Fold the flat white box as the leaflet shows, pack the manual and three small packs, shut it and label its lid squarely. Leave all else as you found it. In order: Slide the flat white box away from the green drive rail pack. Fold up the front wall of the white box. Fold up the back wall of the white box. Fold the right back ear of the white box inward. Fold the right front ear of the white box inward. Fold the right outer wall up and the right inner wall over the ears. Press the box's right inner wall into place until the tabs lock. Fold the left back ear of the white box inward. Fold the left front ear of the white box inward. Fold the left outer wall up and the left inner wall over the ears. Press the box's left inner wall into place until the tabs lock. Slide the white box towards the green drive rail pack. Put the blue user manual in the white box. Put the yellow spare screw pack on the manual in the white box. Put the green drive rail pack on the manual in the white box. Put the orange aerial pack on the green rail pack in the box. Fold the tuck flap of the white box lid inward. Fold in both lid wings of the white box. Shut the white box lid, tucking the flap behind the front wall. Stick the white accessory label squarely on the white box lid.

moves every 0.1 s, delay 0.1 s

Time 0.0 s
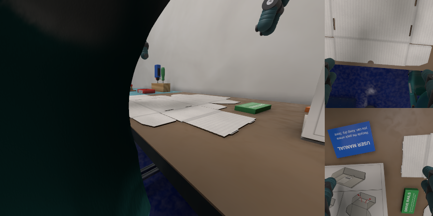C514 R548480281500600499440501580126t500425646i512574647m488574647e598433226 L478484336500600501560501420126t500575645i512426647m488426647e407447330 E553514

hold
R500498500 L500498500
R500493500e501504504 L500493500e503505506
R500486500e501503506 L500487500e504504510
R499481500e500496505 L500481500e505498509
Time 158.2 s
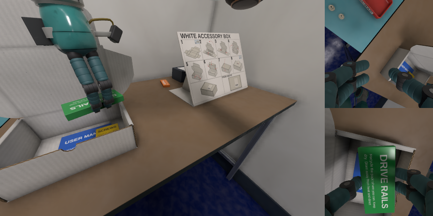C533 R461529302500600500567500426045t500468645i512530646m488530646e537478318 L391505253511591541536458583029t500523646i512478646m488478646e386440155 E472533

R453511481500518501500
R469522489500511501500
R484532496500505501500
R495536499500502501500
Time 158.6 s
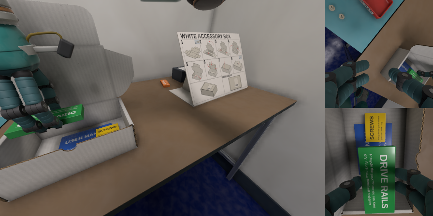C533 R443536295501600500550499413045t500468645i512530646m488530646e517480308 L391505253511591541536458583029t500523646i512478646m488478646e386440156 E472533

R499536501
R500532501
R500526501
R500518500
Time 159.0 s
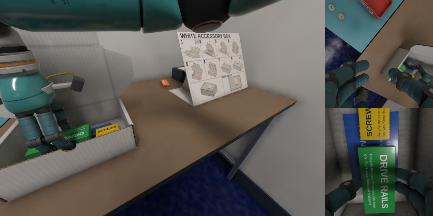C533 R442552296500600500548500413045t500468645i512530646m488530646e516489305 L391505253511591541536458583029t500523646i512478646m488478646e386440155 E472533

R500511500t500505499i500496499m500496499
R500505500t500501500i500499500m500499500
Rt500499500i500501500m500501500
Rt500497500i500503500m500503500
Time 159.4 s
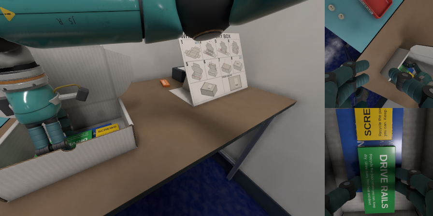C533 R442555295500600500549500413047t500467646i512531647m488530647e516490305 L391505253511591541536458583029t500523646i512478646m488478646e386440155 E472533

Rt500496500i500504500m500504500
Rt500493500i500508500m500508500
Rt500495500
hold
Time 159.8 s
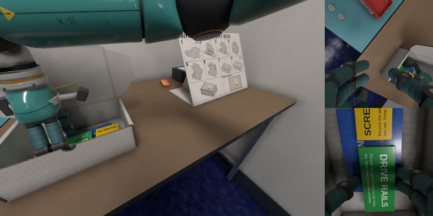C533 R442555295500600500549500413060t500460646i512537647m488537647e516490305 L391505253511591541536458583029t500523646i512478646m488478646e386440155 E472533

hold
hold
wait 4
R499488500
R499474500e499490503
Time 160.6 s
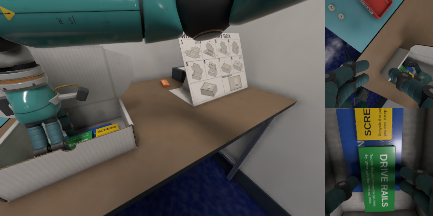C533 R442553295500600500549500413062t500460646i512539647m488539647e516489305 L391505253511591541536458583029t500523646i512478646m488478646e386440155 E472533

R498458500e498482504
R501449501501498499500
R516454507506489497500
R534469513510478495500
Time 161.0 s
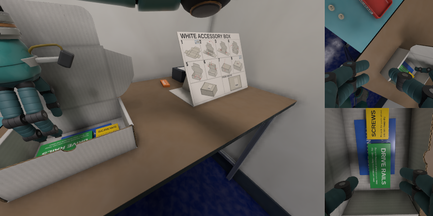C533 R445534297501600504555503416062t500460646i512539647m488539647e517479308 L391505253511590541536458583029t500523646i512478646m488478646e386440155 E472533

R547483517513470493500
R554493519515466492500
R556497520515465492500
R556497521515465491500
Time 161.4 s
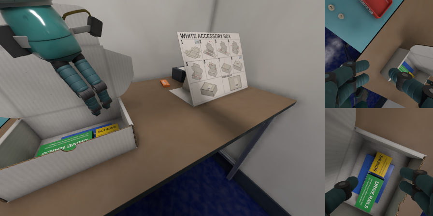C533 R464529304504597524585509448063t500460646i512539647m488539647e529474315 L391505253512590541536458583029t500523646i512478646m488478646e386440155 E472533

R552498523515466491500
R547498527515467492500
R541499532514468492500
R535500537514469492500
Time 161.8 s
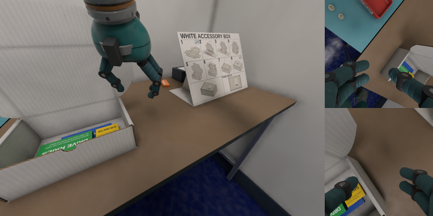C533 R486528316497589546600504499063t500460646i512539647m488539647e551467322 L391505253512590541536458583029t500523646i512478646m488478646e386440155 E472533

R531501542514470492500
R527502545513474493500
R515506549511485495500
R501509552510498497500
